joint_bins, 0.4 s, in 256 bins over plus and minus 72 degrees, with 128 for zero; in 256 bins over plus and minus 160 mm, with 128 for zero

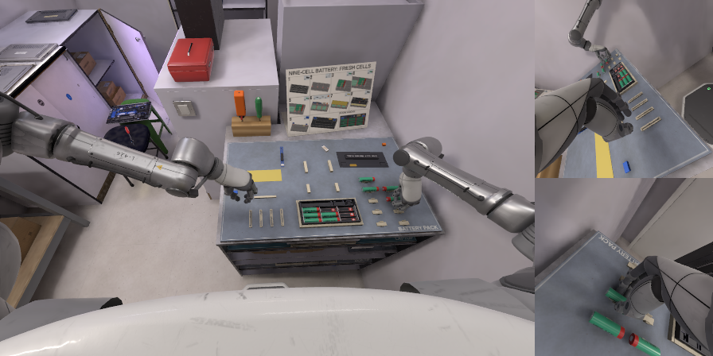R joints 19 60 -38 91 71 -96 -156, 472 -526 39, 25 0 -97, -97 0 -25, 13, tips 16 36 134, 26 65 135, 7 65 135, -11 44 70. L joints 73 54 -109 126 50 -22 12, 444 67 147, 0 0 -100, 2 100 0, 12, tips 16 -36 134, 25 -65 135, 6 -65 135, -11 -44 71. Torso joints 915. Base. Camera 126 -5 751, 55 -2 -84, -4 -100 0

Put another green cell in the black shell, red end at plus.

126 129 138 135 139 123 156 0 128 129 128 128 127 128 128 127 128 128 128 126 128 128 128 128 128 128 128 30 128 128 128 128 128 128 128 128 128 128 128 128 128 128 128 128
